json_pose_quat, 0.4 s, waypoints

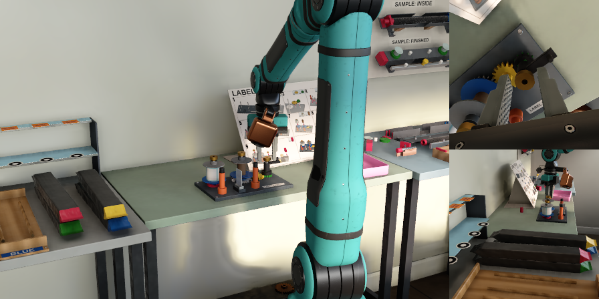R 530 31 70, 0 0 -100, -16 -99 0, 31. Camera -1042 405 568, 95 -15 -28, -16 -99 -1
{"arm": {"position": [0.530, 0.031, 0.070], "rotation": [0.001, -0.997, 0.081, -0.001], "gripper": 0.031}}

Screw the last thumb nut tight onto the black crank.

{"arm": {"position": [0.529, 0.030, 0.069], "rotation": [0.000, -0.973, 0.229, -0.002], "gripper": 0.014}}
